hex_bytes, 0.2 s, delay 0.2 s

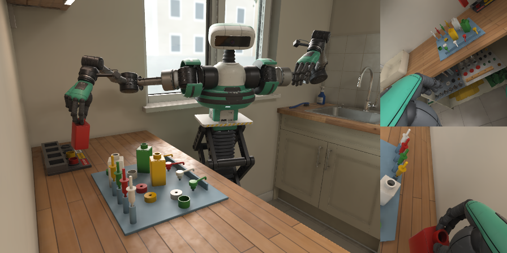R -393 216 903, -18 98 4, -4 3 -100, 18, tips 15 30 124, 24 62 125, 7 63 125, -10 42 56, -22 42 51. L 491 101 1144, 0 100 0, 75 0 66, 96, tips 15 12 123, 21 -106 124, 4 -106 125, -13 -107 122, -28 -104 102. Base. Camera 438, 0 26 97, 100 0 0

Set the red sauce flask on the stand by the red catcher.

63A76C9568137CD86DF6D800800800800800800800800800800800800800800800800800800800800800000800800800800800800800800800800800800800800800800800800
